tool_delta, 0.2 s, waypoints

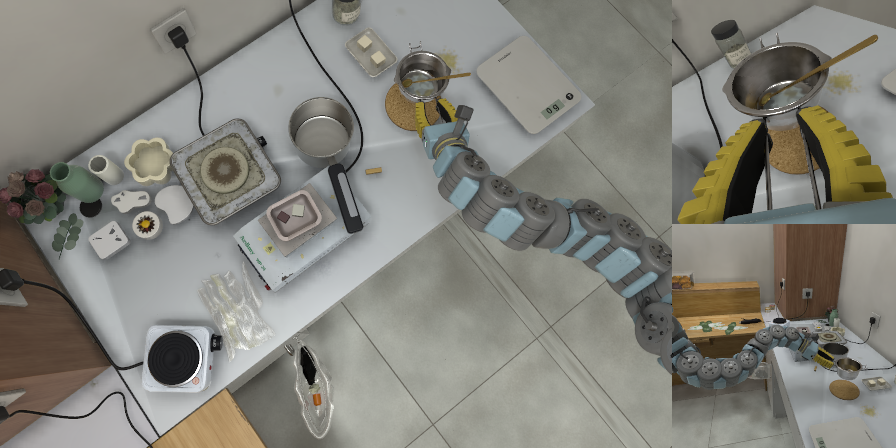R 209 986 479, -15 46 88, 98 0 17, 26. Base. Camera 1128, 1 98 22, 100 -1 0

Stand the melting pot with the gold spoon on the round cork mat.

R461500520500500500475 B500500500
